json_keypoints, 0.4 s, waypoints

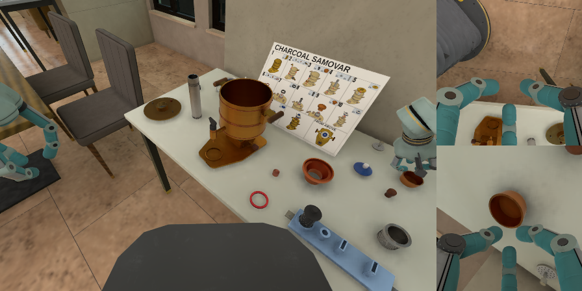R 467 -628 64, 0 -52 -85, 80 51 -31, 19, tips 0 -18 147, 15 9 147, -15 9 147. L 313 308 311, 0 0 -100, 14 99 0, 29, tips 0 23 146, 19 -11 146, -20 -11 147. Base. Camera 104 -2 570, 67 -1 -74, -2 -100 0
{"right": {"points": [467.1, -565.4, 166.3, 451.6, -638.4, 70.3, 483.3, -618.2, 58.0], "thumb": [0.0, -17.8, 146.7], "index": [15.4, 8.7, 146.5], "middle": [-15.3, 8.8, 146.6]}, "left": {"points": [312.7, 307.3, 430.8, 316.1, 332.3, 310.9, 309.2, 283.5, 310.7], "thumb": [0.0, 23.0, 146.4], "index": [19.2, -11.2, 146.3], "middle": [-19.6, -11.4, 146.7]}, "base": [0.0, 0.0, 0.000]}

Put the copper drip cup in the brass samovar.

{"right": {"points": [468.1, -565.2, 124.4, 452.9, -638.1, 28.3, 484.1, -618.2, 16.2], "thumb": [0.0, -17.6, 146.7], "index": [15.6, 8.7, 146.6], "middle": [-15.2, 8.9, 146.6]}, "left": {"points": [313.0, 307.1, 430.7, 316.3, 332.2, 310.8, 309.4, 283.0, 310.6], "thumb": [0.0, 22.9, 146.4], "index": [19.3, -11.4, 146.3], "middle": [-19.9, -11.5, 146.8]}, "base": [0.0, 0.1, 0.000]}
